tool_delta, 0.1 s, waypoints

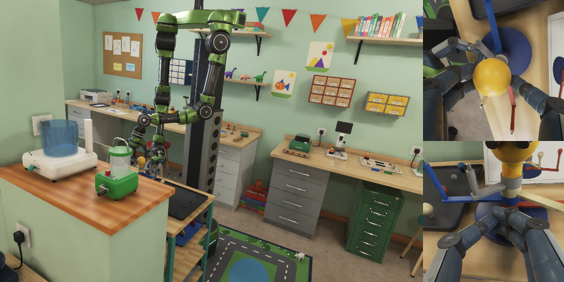R -307 649 1381, -31 37 -88, -94 0 33, 0, tips 0 -3 144, 12 5 146, -12 4 146. L -352 564 1350, 17 97 17, -69 24 -68, 41, tips 0 29 144, 12 -31 147, -12 -28 146. Base. Camera 1443, 3 29 96, 99 -11 0

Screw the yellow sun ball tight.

R497500501500499500501t500501500i500499500m500499500 L503499501501501505485t500487497i500515496m500510498 B500500500
